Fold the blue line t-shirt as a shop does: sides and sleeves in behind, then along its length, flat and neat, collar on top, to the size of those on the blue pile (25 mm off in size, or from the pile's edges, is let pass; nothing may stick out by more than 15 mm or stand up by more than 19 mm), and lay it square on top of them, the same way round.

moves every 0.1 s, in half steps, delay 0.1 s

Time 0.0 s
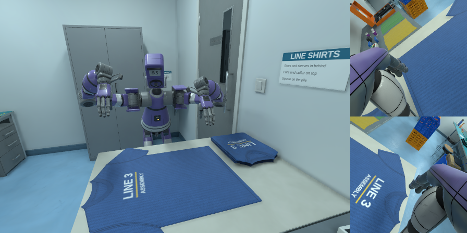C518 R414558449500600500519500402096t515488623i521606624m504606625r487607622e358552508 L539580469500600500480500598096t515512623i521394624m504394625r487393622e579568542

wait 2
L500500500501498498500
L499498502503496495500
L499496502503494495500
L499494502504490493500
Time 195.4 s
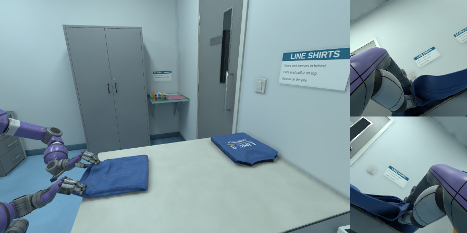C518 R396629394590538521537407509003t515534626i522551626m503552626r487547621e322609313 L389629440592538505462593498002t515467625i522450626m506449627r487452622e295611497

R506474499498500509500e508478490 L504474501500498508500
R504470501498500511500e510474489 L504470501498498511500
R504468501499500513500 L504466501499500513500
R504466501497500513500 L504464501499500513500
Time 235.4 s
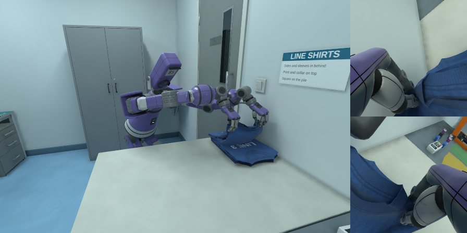C518 R580595470502600507548505413002t513533626i522550626m503551626r487548622e492549475 L626595482521597512444502583001t516467625i521450625m503451626r488453622e565581550

R505498536500490500500e503498505 L500500551500492500500 B507511478
R503500538500490500500 L500502551500490502500 B508511477
R505500536500490500500 L500500551500490502500 B509511476
R505502536502492500500 L500502551502490500500 B509511476
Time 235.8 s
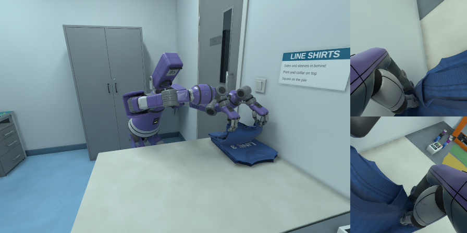C518 R580595470502600507549505413002t513533626i522550626m503551626r487548622e492549474 L626595482521597512444502583001t516467625i521450625m503451626r488453622e570586551

R505500538500492500500 L500500551502490500500 B508511476
R503498538500490500500 L501500553500490502500 B508512476
R505498536500490502500 L500500551500492502500 B508511478
R504500532500492502500 L499500548500492500500 B508511479
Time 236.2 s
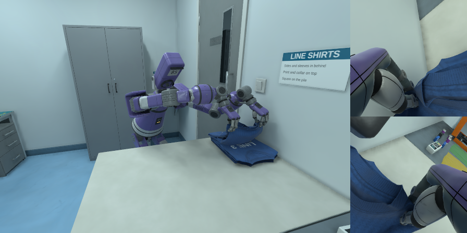C518 R580595469502600507548505413002t513533626i522550626m503551626r487548622e492549473 L626595482521597512444502583001t516467625i521450625m503451626r488453622e579592551

R503502530500492500500 L500500543500492500500 B507510480
R503500528500494500500 L501500539500492502500 B506509482
R502498526502494500500 L500498535500494500500 B505507483
R504500524502494500500 L499500531502494500500 B505506486
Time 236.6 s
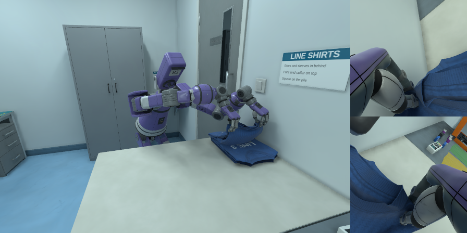C518 R580595469502600507548505412002t513533626i522550626m503551626r487548622e492548473 L627595482521597512444502583001t516467625i521450625m503451626r488453622e584595550

R500500518500496500500 L498500525 B504506488
R501500514500496500500 L501500520500496502500 B503505491
R503500512 L502500518 B503504493
R499500506500498500500 L500498510500498500500 B502502496
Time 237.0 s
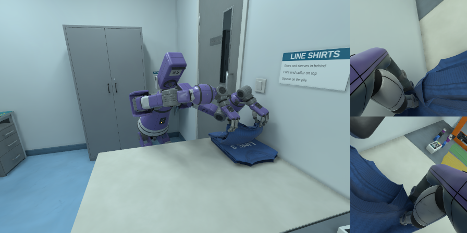C518 R580595469502600507548505413002t513533626i522550626m503551626r487548622e492548472 L627595482521597512444502583001t516467625i521450625m503451626r488453622e587596550

hold
hold
L498500500
hold
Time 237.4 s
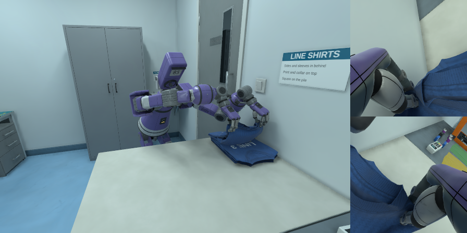C518 R580595469502600507548505413002t513533626i522550626m503551626r487548622e492548472 L626595481521597512444502583001t516467625i521450625m503451626r488453622e587596549

hold
hold
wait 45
R503506495502502500500 L503506495500502502500
R506514490502504500500 L506514490503506503500
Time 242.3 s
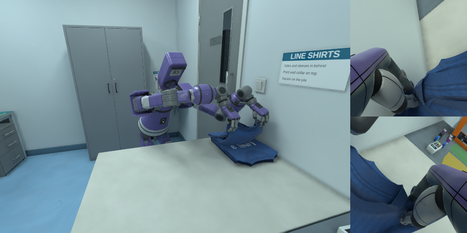C518 R580595469502600507548505413002t513533626i522550626m503551626r487548622e492548472 L626595481521597512444502583001t516467625i521450625m503451626r488453622e587596549

R509520485504506501500 L509520485503508505500
R510522483504506501500 L510522483503508505500
R510524481504508499500 L510524483503508505500
R510526481504508499500 L512526481504510507500
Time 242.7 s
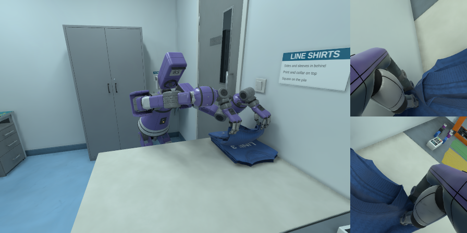C518 R582599466502599510545508411002t513533626i522550626m503551626r487548622e494552473 L628599478518597513449498586001t516467625i521450625m503451626r488453622e586596547

R510528481504508499500 L512526481504512507500
R509530479506510501500 L511528479504512507500
R509530477506510501500 L509530479504510507500
R509530479506508501500 L509530479504510507500
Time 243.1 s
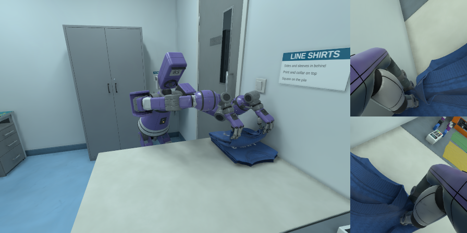C518 R584605462503599514538512408002t513533626i522550626m503551626r487548622e497557475 L630605474513598515456492590001t516467625i521450626m503451626r488453622e585594544

R507528480506506499500 L509528479506508507500
R507530480506508499500 L507528480508508506500
R507528480504508501500 L505528480507508504500
R506526482504506501500 L506526482505508505500
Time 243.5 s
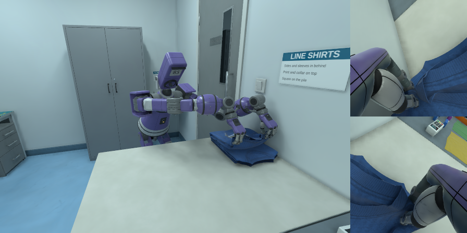C518 R585611458504598518534515407002t513533626i522550626m503551626r487548622e499560476 L632611471510598519462486591001t516467625i521450626m503451626r488453622e584591541

R506524484504506501500 L506524484505508505500
R504522485504504501500 L507520486505508503500
R503518489504504501500 L505518486505506503500
R502514489504504499500 L503514489505504503500
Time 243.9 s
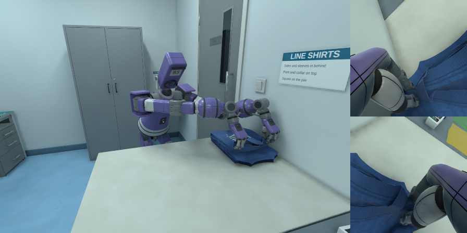C518 R586616455504598521530519407002t513533626i522550626m503551626r487548622e502564480 L633616467508597522468481593001t516467625i521450626m503451626r488453622e583587536

R501508494 L501508494
R500504498
hold
hold
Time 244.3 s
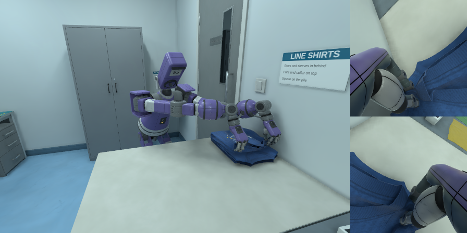C518 R587618453504597523529521406002t513533626i522550626m503551626r487548622e503566481 L633618466507597524470479593001t516467625i521450626m503451626r488453622e582585534

hold
hold
R502500500
L502502500
R502500500
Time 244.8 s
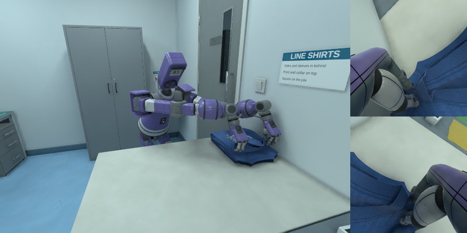C518 R587618453504597523529520406002t513533626i522550626m503551626r487548622e503566481 L633618466507597524470479593001t516467625i521450626m503451626r488453622e582585534

hold
hold
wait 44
R501500498 L500500498t504458480
R501500496498500500500t505534486i498486494m502496497r499507502 L501500496498500499500t502469488i498513494m501503497r499492502
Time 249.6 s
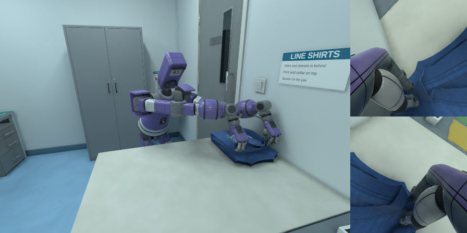C518 R587618453504597523529520406002t513533626i522550626m503551626r487548622e503566482 L633618466507597524470479593001t516467625i521450626m503451626r488453622e582584534

R501502496t502501499i500514502m501519502r498526503 L501500496496500499500t499500499i500483503m500479502r498474503
R501502496496500499500t502471499i501538501m501537500r499540500 L501502496496500499500t498529500i500465501m500462501r498463501
R501502496t501463498i498541499r499536498 L501502496t499537499i502463500m501459499r500465499
R501502496498500499500t501464498i498528498m500522498r502521497 L501502496498500499500t500535499i501474498m502473498r502479498
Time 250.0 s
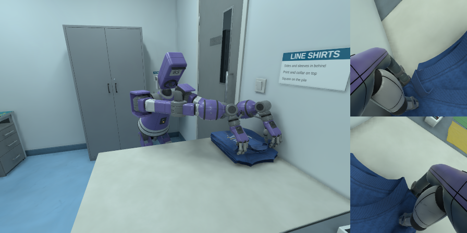C518 R587618452505598520529518406052t515514626i523580628m504582627r485584623e503566482 L634618465508597522469482593051t515486626i521421628m503418627r486419624e582585534

Rt500485498i498514497m500512498r502510498 Lt500515498i500485498m501488498r502488498
Ri499504499m500506499 Lt500503499i500494498
Rt500502501 Lt500499500i500497499
Rt500501500
